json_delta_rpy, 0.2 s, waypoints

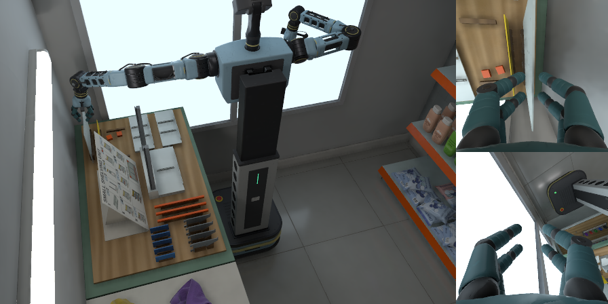R 357 -313 339, 6 12 -99, -87 50 1, 30, tips 19 -23 131, 19 24 131, -19 23 131, -19 -24 131. L 228 794 221, 0 16 -99, 1 99 16, 20, tips 19 18 131, 19 -18 131, -19 -18 131, -19 18 131. Base. Camera -1428 570 1611, 65 -21 -73, -28 -96 2

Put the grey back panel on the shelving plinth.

{"right": {"position": {"x": 0.0, "y": 0.2, "z": 0.0}, "rotation": {"roll": 0.1, "pitch": 0.0, "yaw": 0.0}, "thumb": {"thumb_x": 0.0, "thumb_y": -0.4, "thumb_z": -0.5}, "index": {"index_x": 0.0, "index_y": 0.2, "index_z": 0.0}, "middle": {"middle_x": 0.0, "middle_y": 0.1, "middle_z": 0.2}, "ring": {"ring_x": 0.0, "ring_y": -0.3, "ring_z": -0.1}}, "left": {"position": {"x": 1.0, "y": 2.1, "z": -16.5}, "rotation": {"roll": 0.7, "pitch": 0.2, "yaw": 0.0}, "thumb": {"thumb_x": 0.0, "thumb_y": -0.7, "thumb_z": -0.4}, "index": {"index_x": 0.0, "index_y": 0.1, "index_z": 0.3}, "middle": {"middle_x": 0.0, "middle_y": 0.6, "middle_z": -0.8}, "ring": {"ring_x": 0.0, "ring_y": -0.1, "ring_z": 0.0}}, "base": {"forward": 0.0, "left": -0.2, "turn_left": 0.0}}
